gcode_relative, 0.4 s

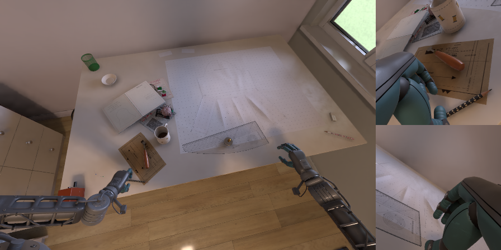R 497 -413 856, 49 18 -85, 80 29 52, 36, tips 15 21 124, 21 73 125, 4 72 125, -12 73 122. L 212 307 809, 0 0 -100, -99 -12 0, 11, tips 17 -28 106, 17 -66 108, 6 -43 74, -10 -40 66. Base. Head 12 64. Camera 221 13 1557, 43 9 -90, 21 -98 0

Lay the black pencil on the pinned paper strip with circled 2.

T1 G91 G1 X0.0 Y0.0 Z0.0 A0.0 B0.0 C0.0 S36.5
T2 G91 G1 X-0.4 Y2.0 Z-4.7 A0.0 B0.0 C0.0 S11.0
